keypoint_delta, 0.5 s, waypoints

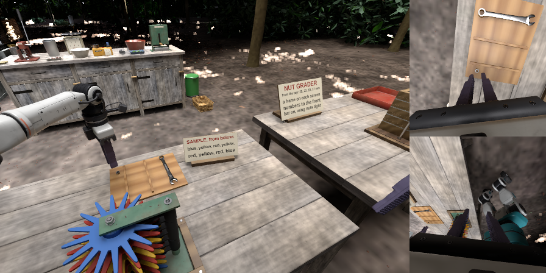R 300 269 166, -49 87 -9, 18 0 -98, 50. L -341 462 529, 1 100 -1, 68 -1 -73, 21. Base. Camera 533, 0 55 83, 100 0 0

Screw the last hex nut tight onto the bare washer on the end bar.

R500500500 L506500505492499496504499506 B500500500
